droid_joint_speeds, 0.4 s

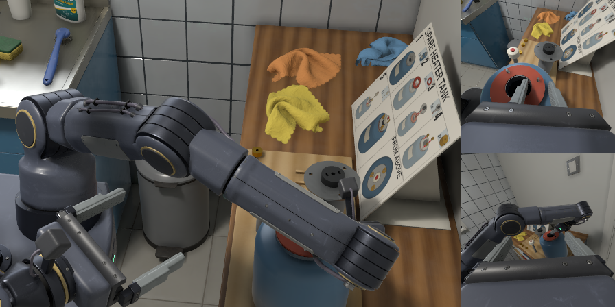R joints 5 -34 -12 143 67 56 81, 299 -139 1173, 63 77 -14, 74 -64 -21, 110. L joints -40 79 -34 41 152 -103 122, 567 81 969, -11 79 -61, 99 14 0, 42. Torso joints 504. Base. Camera 448 -664 1773, -6 75 -66, 100 10 2

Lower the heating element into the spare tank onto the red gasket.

[0.00, 0.00, 0.00, 0.00, 0.00, 0.00, 0.00, 0.00, 0.03, -0.08, 0.13, -0.03, -0.14, -0.08, -0.01, 0.62, 0.000, 0.000, 0.000, 0.000]
